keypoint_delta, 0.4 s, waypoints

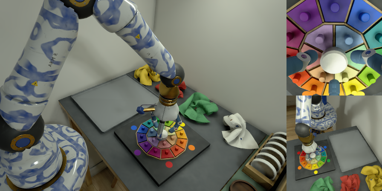R 107 555 487, 1 100 1, 36 -1 93, 53, tips 0 -35 146, 30 18 146, -29 17 146. Base. Camera 611, 4 62 78, 100 -6 0

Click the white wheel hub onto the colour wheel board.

R461425482498500497501500505t500498501i501501500m498501500 B500500500
